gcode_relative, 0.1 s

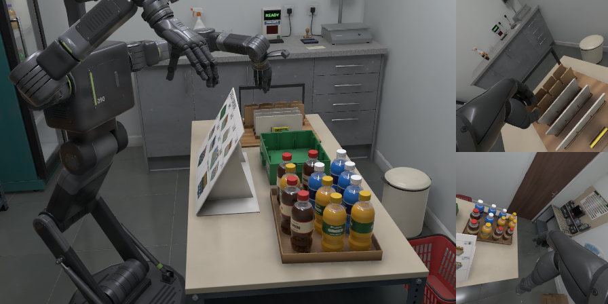R 553 -248 458, 0 0 -100, 100 0 0, 96, tips 15 -12 123, 21 106 124, 4 106 125, -13 107 122, -28 104 102. L 441 509 196, -2 2 -100, 20 -98 -3, 15, tips 15 -33 123, 21 -62 125, 4 -64 125, -12 -66 122, -28 -68 109. Base. Camera 1062 -1092 731, -41 81 -43, 90 43 -4

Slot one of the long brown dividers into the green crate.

T1 G91 G1 X0.0 Y0.4 Z0.1
T2 G91 G1 X-0.5 Y11.5 Z-9.4 A0.1 B-0.4 C5.6 S21.6
